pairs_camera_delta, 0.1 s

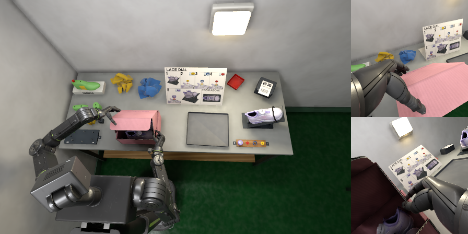R -134 98 1284, -56 -60 58, 80 -58 17, 0, tips 14 30 105, 15 47 106, 6 38 53, -9 36 47, -18 35 43. L -347 -1 1185, 57 51 64, -7 81 -58, 81, tips 12 11 103, 18 -89 104, 3 -89 105, -10 -90 102, -23 -88 86. Base. Camera 1389, -7 -37 -93

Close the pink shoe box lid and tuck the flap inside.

R: position x=-1 y=+0 z=+1 rotation rx=-0.2 ry=-0.2 rz=-0.4 grip=-1 thumb thumb_x=+2 thumb_y=+13 thumb_z=-4 index index_x=+1 index_y=-12 index_z=-5 middle middle_x=+0 middle_y=+0 middle_z=+0 ring ring_x=+0 ring_y=-1 ring_z=+0 little little_x=+0 little_y=+0 little_z=+0 | L: position x=+50 y=+2 z=+1 rotation rx=+0.2 ry=+0.2 rz=-0.1 thumb thumb_x=+0 thumb_y=+0 thumb_z=+1 index index_x=+0 index_y=+0 index_z=+0 ring ring_x=+0 ring_y=+0 ring_z=+0 little little_x=+0 little_y=+0 little_z=+0 | base forward=+0 left=+0 turn_left=+0.0
